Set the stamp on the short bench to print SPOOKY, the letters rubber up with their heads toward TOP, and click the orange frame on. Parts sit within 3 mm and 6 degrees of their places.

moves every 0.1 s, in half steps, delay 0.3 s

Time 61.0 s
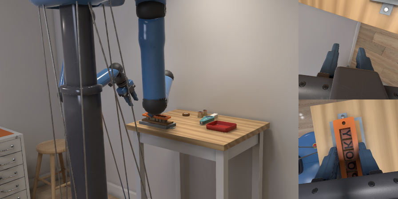C511 R499603692470587539568491573041e500567592 L472592725535585541441553439037e401562642

R499510502495500504500
R500508500
R498508499
R500510500
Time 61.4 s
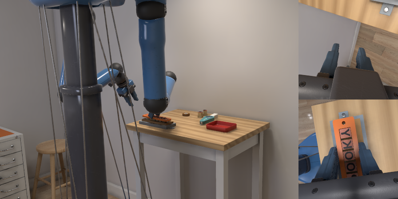C511 R499605692465588533568500573041e501567596 L472593725534585540441553439037e401562642

R500508500
hold
R500502500
hold
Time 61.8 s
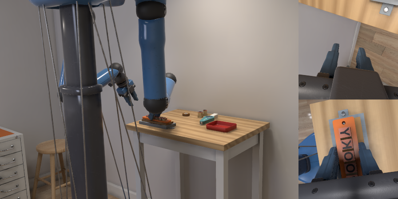C511 R498607692465588533568500573041e501567596 L472592725535585541441553439037e401562642

hold
R500504500
R500510500
R500516500
R500520500
R500524500500500500500
